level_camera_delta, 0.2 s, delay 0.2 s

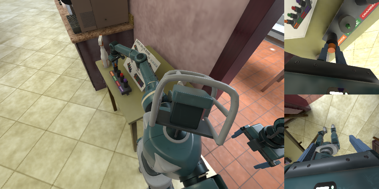R 416 548 157, -1 100 0, 30 0 -95, 110. L -240 781 971, -13 98 11, -65 0 -76, 24. Base. Camera 907, 1 78 62, 100 -1 0

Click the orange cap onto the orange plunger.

R500500500 L500495500500500500495 B500500500
